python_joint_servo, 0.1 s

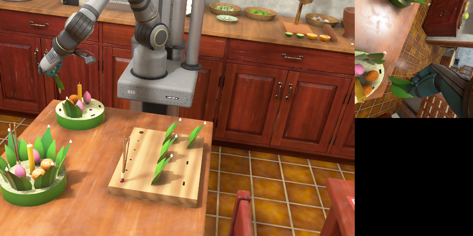R joints 38 23 24 95 -52 73 35, 403 -245 179, -67 -23 -71, 60 -73 -33, 1, tips 13 33 105, 18 46 106, 3 47 105. Torso joints 513. Camera 1451 230 678, -87 -6 -49, -12 99 9
arm.servo_j([0.662, 0.408, 0.415, 1.654, -0.913, 1.274, 0.606])
arm.gripper.move(0.001)
arm.move_thumb(0.013, 0.033, 0.105)
arm.move_index(0.018, 0.046, 0.106)
arm.move_middle(0.003, 0.047, 0.105)
torso.move(0.513)

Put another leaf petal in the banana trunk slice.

arm.servo_j([0.640, 0.516, 0.368, 1.636, -0.924, 1.269, 0.753])
arm.gripper.move(0.000)
arm.move_thumb(0.013, 0.037, 0.104)
arm.move_index(0.018, 0.043, 0.106)
arm.move_middle(0.003, 0.046, 0.105)
